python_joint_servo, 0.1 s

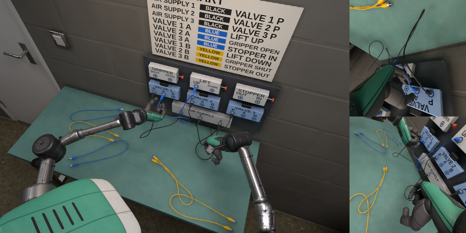R joints 115 62 -85 94 109 -82 -6, 520 -240 196, -25 -3 -97, 70 69 -20, 13, tips 18 27 106, 17 66 108, 7 44 74, -10 40 66, -21 39 60. L joints 95 37 -73 98 47 -55 -93, 698 59 228, 100 -1 0, 1 59 81, 28, tips 15 -25 124, 24 -68 125, 6 -68 125, -10 -41 63, -21 -39 59. Torso joints 180. Base. Camera 39 -258 1104, 56 20 -80, 33 -94 -1
right.servo_j([2.008, 1.088, -1.485, 1.648, 1.911, -1.426, -0.113])
right.gripper.move(0.013)
right.move_thumb(0.018, 0.027, 0.106)
right.move_index(0.017, 0.066, 0.108)
right.move_middle(0.007, 0.044, 0.074)
right.move_ring(-0.010, 0.040, 0.066)
right.move_little(-0.021, 0.039, 0.060)
left.servo_j([1.660, 0.640, -1.281, 1.715, 0.825, -0.957, -1.629])
left.gripper.move(0.028)
left.move_thumb(0.015, -0.025, 0.124)
left.move_index(0.024, -0.068, 0.125)
left.move_middle(0.006, -0.068, 0.125)
left.move_ring(-0.010, -0.041, 0.063)
left.move_little(-0.021, -0.039, 0.059)
torso.move(0.180)
base.move(0.000, 0.000, 0.000)

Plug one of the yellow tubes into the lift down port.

right.servo_j([1.978, 1.196, -1.483, 1.727, 1.887, -1.343, -0.003])
right.move_index(0.017, 0.065, 0.108)
left.servo_j([1.648, 0.699, -1.270, 1.863, 0.799, -1.014, -1.561])
left.gripper.move(0.030)
left.move_index(0.023, -0.070, 0.125)
left.move_middle(0.006, -0.070, 0.125)
left.move_ring(-0.010, -0.041, 0.065)
